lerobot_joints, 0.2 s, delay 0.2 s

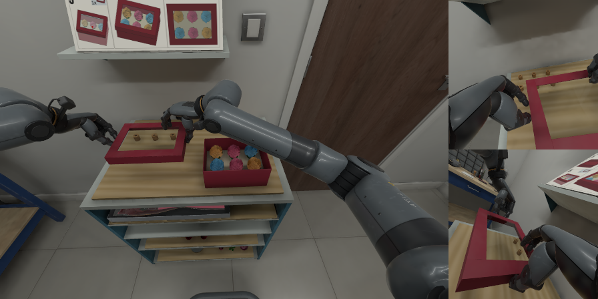R joints 59 31 -50 104 58 -53 19, 575 138 165, 9 33 -94, 51 80 32, 67, tips 16 4 123, 27 88 125, 6 88 125, -13 40 66. L joints 43 109 -48 123 93 -38 58, 552 346 157, 2 -42 -91, -96 -25 10, 4, tips 16 -32 124, 25 -62 125, 6 -44 75, -13 -40 66. Torso joints 564. Base. Head -2 45. Camera 131 -1 521, 71 -2 -71, -3 -100 0
{"right_j1.pos": 58.9, "right_j2.pos": 30.8, "right_j3.pos": -49.7, "right_j4.pos": 104.2, "right_j5.pos": 57.8, "right_j6.pos": -53.0, "right_j7.pos": 19.4, "right_grip.pos": 70, "right_thumb_x.pos": 16.4, "right_thumb_y.pos": 3.9, "right_thumb_z.pos": 123.4, "right_index_x.pos": 27.3, "right_index_y.pos": 87.7, "right_index_z.pos": 124.5, "right_middle_x.pos": 5.6, "right_middle_y.pos": 87.6, "right_middle_z.pos": 124.9, "right_ring_x.pos": -13.1, "right_ring_y.pos": 40.4, "right_ring_z.pos": 66.4, "left_j1.pos": 42.6, "left_j2.pos": 109.3, "left_j3.pos": -48.2, "left_j4.pos": 122.5, "left_j5.pos": 92.6, "left_j6.pos": -38.4, "left_j7.pos": 58.3, "left_grip.pos": 5, "left_thumb_x.pos": 16.4, "left_thumb_y.pos": -31.7, "left_thumb_z.pos": 123.8, "left_index_x.pos": 24.8, "left_index_y.pos": -61.5, "left_index_z.pos": 125.1, "left_middle_x.pos": 5.6, "left_middle_y.pos": -43.9, "left_middle_z.pos": 74.6, "left_ring_x.pos": -13.1, "left_ring_y.pos": -40.5, "left_ring_z.pos": 66.3, "t1.pos": 563.8, "forward.pos": 0.0, "left.pos": 0.0, "turn_left.pos": 0.0, "pan.pos": -1.9, "tilt.pos": 45.0}

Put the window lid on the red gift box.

{"right_j1.pos": 55.4, "right_j2.pos": 41.1, "right_j3.pos": -42.9, "right_j4.pos": 110.8, "right_j5.pos": 68.6, "right_j6.pos": -56.8, "right_j7.pos": 14.2, "right_grip.pos": 54, "right_thumb_x.pos": 22.4, "right_thumb_y.pos": 20.9, "right_thumb_z.pos": 123.4, "right_index_x.pos": 27.3, "right_index_y.pos": 87.3, "right_index_z.pos": 124.5, "right_middle_x.pos": 5.6, "right_middle_y.pos": 87.2, "right_middle_z.pos": 124.8, "right_ring_x.pos": -13.3, "right_ring_y.pos": 40.3, "right_ring_z.pos": 65.9, "left_j1.pos": 45.4, "left_j2.pos": 102.0, "left_j3.pos": -45.2, "left_j4.pos": 128.7, "left_j5.pos": 83.9, "left_j6.pos": -46.7, "left_j7.pos": 73.2, "left_grip.pos": 5, "left_thumb_x.pos": 18.4, "left_thumb_y.pos": -31.0, "left_thumb_z.pos": 123.9, "left_index_x.pos": 24.8, "left_index_y.pos": -59.5, "left_index_z.pos": 124.4, "left_middle_x.pos": 5.6, "left_middle_y.pos": -43.9, "left_middle_z.pos": 74.7, "left_ring_x.pos": -13.2, "left_ring_y.pos": -40.5, "left_ring_z.pos": 66.4, "t1.pos": 563.9, "forward.pos": 0.0, "left.pos": 0.0, "turn_left.pos": 0.0, "pan.pos": -1.9, "tilt.pos": 45.0}
